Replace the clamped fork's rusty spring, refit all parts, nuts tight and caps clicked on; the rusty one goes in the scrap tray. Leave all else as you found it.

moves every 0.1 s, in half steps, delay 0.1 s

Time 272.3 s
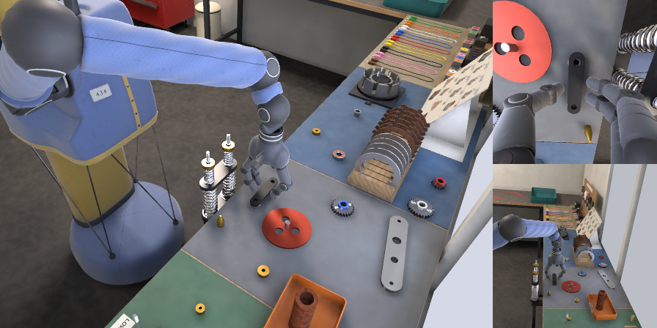C544 R521689424500600500418500557038t500469677i515529678m485530678e423566388

R500506503
hold
hold
hold
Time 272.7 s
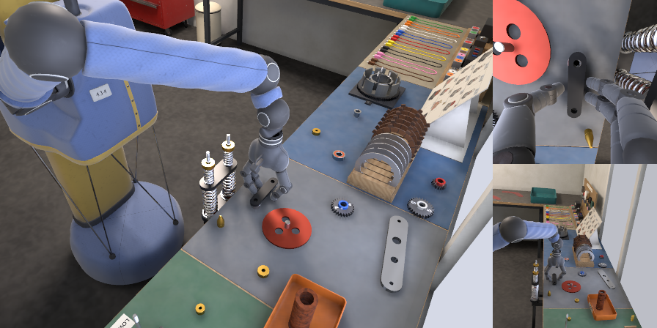C544 R521691424500600500418500557038t500469677i515529678m485530678e423567387

hold
Rt500506500i500495500m500495500
hold
Rt500506500i500495500m500495500
Rt500506500i500495500m500495500
Rt500506500i500495500m500495500
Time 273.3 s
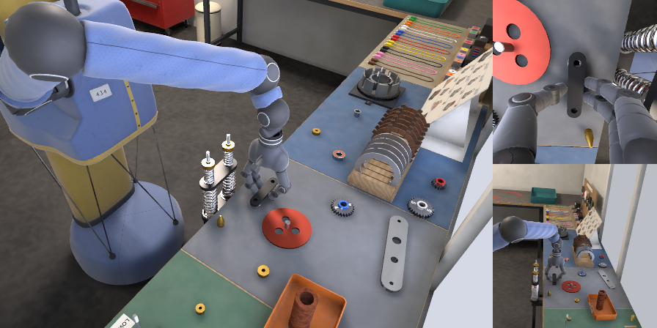C544 R521691424500600500418500557027t500475677i515525678m485525678e423567387

Rt500502500i500499500m500499500
Rt500505497i500496498m500496498
Rt500510496i500492497m500493497
Rt500512495i500490497m500490497
Ri500491497m500491497
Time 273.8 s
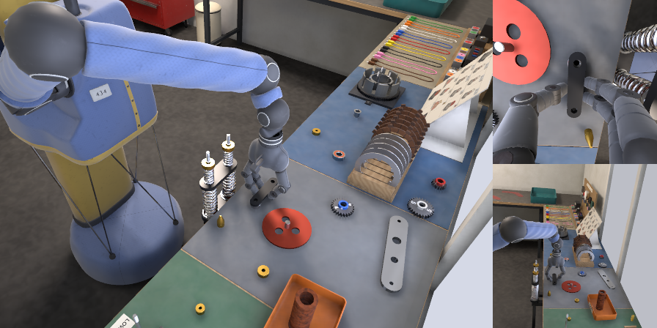C544 R521692424500600500418500557024t500477677i515524678m485524678e424567387

R498488501i500491497
R498472501t500512496
R498450504
R494428505e481466514
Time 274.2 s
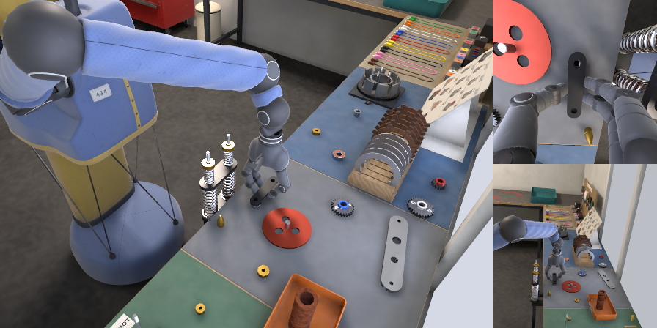C544 R521689424500600500418500557023t500478676i515523678m485523678e423566387

R486418505500500500500e472460516
R480416507e468460514
R470416510e463460510
R458414514e455458506
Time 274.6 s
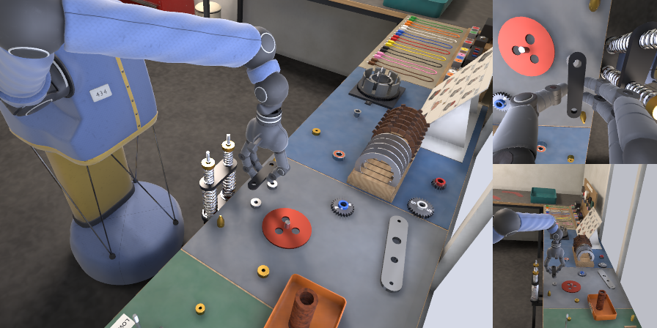C544 R518673425501600500418501557023t500478676i515523678m485523678e416557390

R443418517e444460502
R431424521e437462499
R424430522e435466496
R425434523e436470495
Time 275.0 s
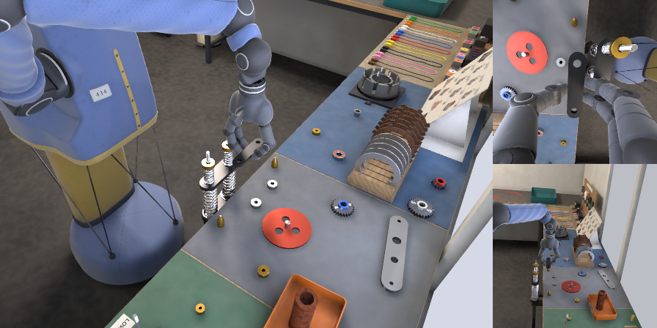C544 R506655428501600500418501557023t500478676i515523678m485523678e402547391

R428454521e443480490
R437486519e458494484
R456512515
R479528508
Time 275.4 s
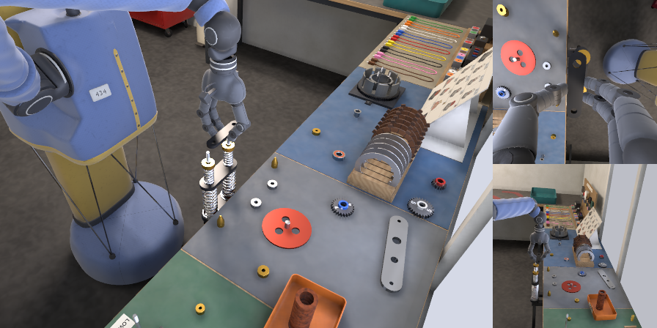C544 R491646432501600500418501557023t500478676i515523678m485523678e389542388

R494526505
R500510503
hold
hold
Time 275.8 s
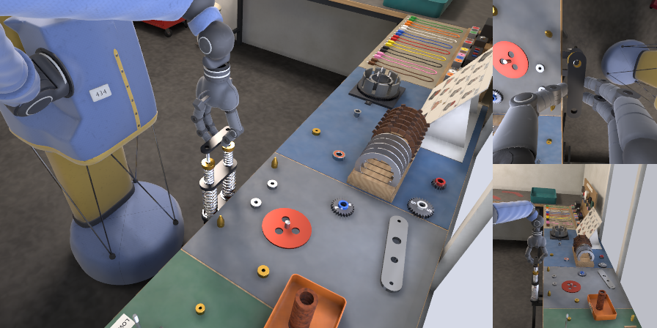C544 R488651433501600500418500557023t500478676i515523678m485523678e389544386

hold
R500500503
R501504504500498500500
R501506504
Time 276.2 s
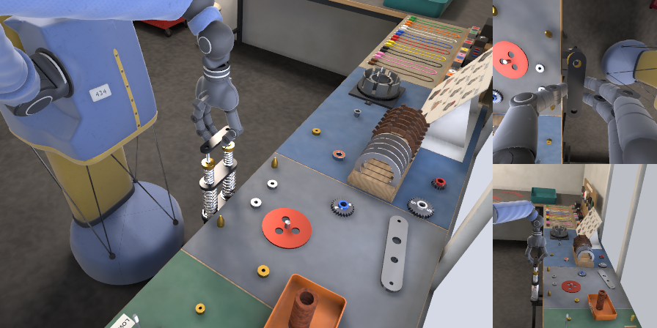C544 R488651433501600500418500557023t500478676i515523678m485523678e389545386

R500506503
R500508503
R500508503
R500506503
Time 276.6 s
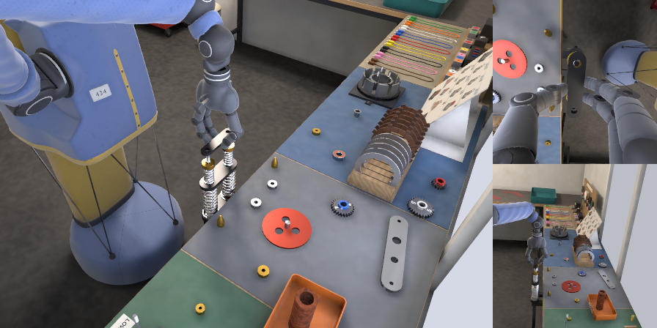C544 R488654433501600500417500556023t500478676i515523678m485523678e390546385

R500506503
R500508503
R500508503
R500506503
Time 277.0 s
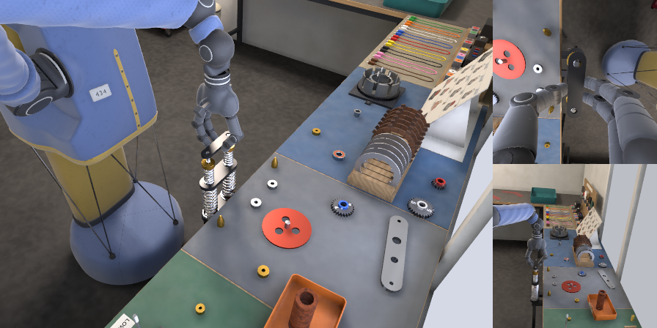C544 R488656433500600500417500556023t500478676i515523678m485523678e391547384

R500506503
R500506503
R500506503
R500508503e506502501
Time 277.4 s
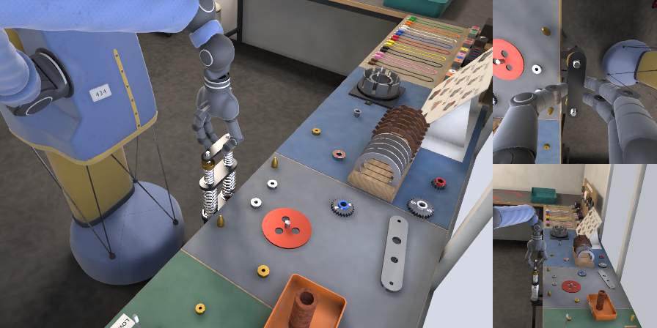C544 R488658433501600500417500556023t500478676i515523678m485523678e391548383

R500508503
R498506504
R498506504
R500508503
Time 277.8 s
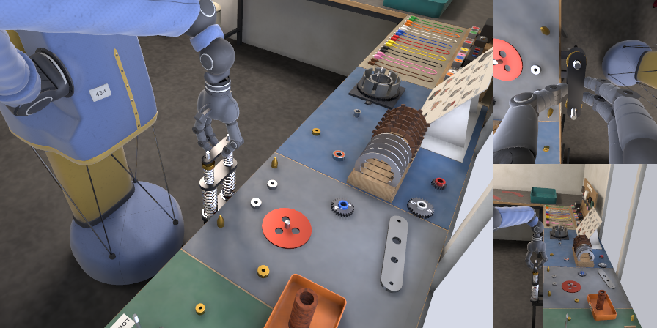C544 R488661433501600500417500556023t500478676i515523678m485523678e392548383

R500508503
R500504503
R500500503
hold
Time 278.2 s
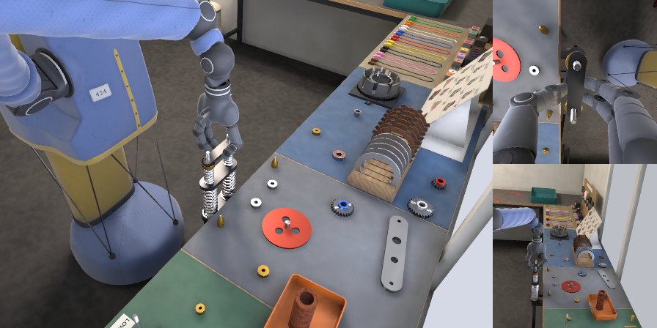C544 R488663433501600500417500556023t500478676i515523678m485523678e393549383

hold
R500500503t500508498i500494499m500495499
Rt500492504i500508503m500512505
Rt500462508i500534507m500528507
Rt500441503i500556503m500551504
Rt500446498i500555498m500547499
Rt500466493i500534494m500534495
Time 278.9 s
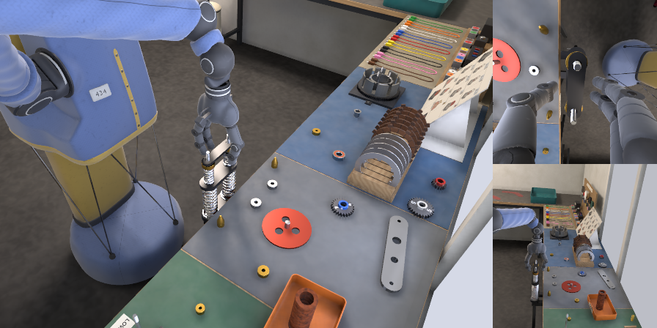C544 R488663433500600500417500556084t500445685i515553685m485550685e393549382

Rt500483495i500518495m500523494
Rt500491497i500508497
Rt500494498
R500494503t500507499i500493499m500493499
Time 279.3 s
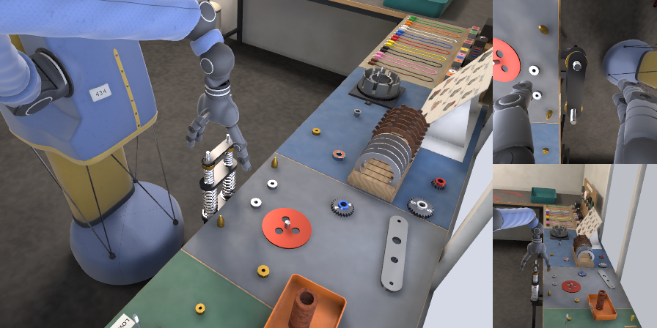C544 R488663433501600500417500556152t500409678i515589679m485588679e393549382

R500486503t500512499i500489499m500489499
R500472503t500511499i500489499m500490499
R498458504t500509499i500489499m500490499
R498450504t500508500i500488500m500489500
